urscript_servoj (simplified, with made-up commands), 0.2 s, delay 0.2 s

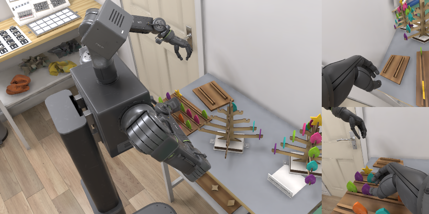R joints 27 3 -86 98 -20 -59 113, 342 228 70, 6 70 -71, 100 0 9, 14, tips 10 28 104, 18 54 105, 4 55 105, -10 61 102, -23 63 92. L joints 103 74 -125 91 -47 35 137, 517 359 182, -2 -21 -98, -82 57 -11, 14, tips 10 -28 104, 18 -55 105, 3 -54 105, -10 -61 102, -23 -63 92. Torso joints 844. Base. Camera -123 -820 1139, 27 68 -69, 87 -48 -13
right: servoj([0.4739, 0.0540, -1.4956, 1.7171, -0.3547, -1.0342, 1.9800])
right: rq_move(209)
right: set_thumb([0.010, 0.028, 0.104])
right: set_index([0.018, 0.054, 0.105])
right: set_middle([0.004, 0.055, 0.105])
right: set_ring([-0.010, 0.061, 0.102])
right: set_little([-0.023, 0.063, 0.092])
left: servoj([1.7968, 1.2963, -2.1746, 1.5869, -0.8203, 0.6109, 2.3829])
left: rq_move(211)
left: set_thumb([0.010, -0.028, 0.104])
left: set_index([0.018, -0.055, 0.105])
left: set_middle([0.003, -0.054, 0.105])
left: set_ring([-0.010, -0.061, 0.102])
left: set_little([-0.023, -0.063, 0.092])
set_torso([0.844])
set_base([0.000, 0.000, 0.0000])

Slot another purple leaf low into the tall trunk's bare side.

right: servoj([0.4496, -0.0004, -1.5051, 1.5724, -0.4042, -0.9570, 2.0221])
right: rq_move(208)
right: set_thumb([0.010, 0.027, 0.104])
left: servoj([1.7962, 1.2956, -2.1747, 1.5873, -0.8199, 0.6099, 2.3830])
left: set_ring([-0.010, -0.062, 0.102])
left: set_little([-0.023, -0.064, 0.092])
